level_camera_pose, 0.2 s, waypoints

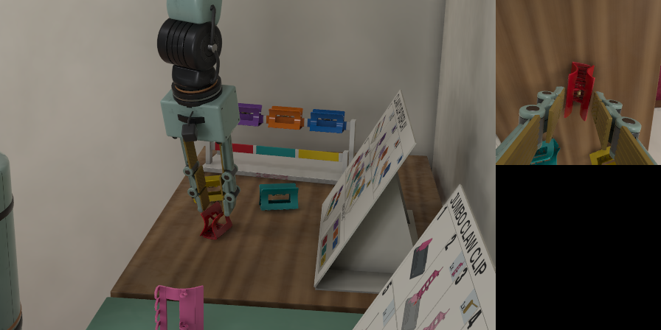R -57 535 1527, 12 95 29, -93 0 37, 42. Camera 1386, 0 29 96, 100 -1 0
R486634632512595529407500537042

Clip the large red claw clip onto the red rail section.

R486634632513595529407501538023
